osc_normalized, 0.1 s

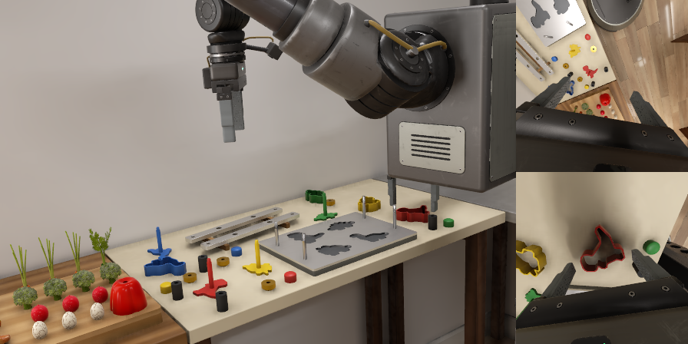R 386 -259 884, 0 0 -100, -98 -18 0, 103. L 359 320 1182, 0 0 -100, -70 71 0, 110. Base. Camera -443 916 1347, 76 -61 -24, -64 -77 -8

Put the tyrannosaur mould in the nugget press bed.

[0.002, 0.000, -0.036, 0.000, 0.000, 0.000, -0.87, 0.000, 0.000, 0.000, 0.000, 0.000, 0.000, -1.00, 0.000, 0.000, 0.000]
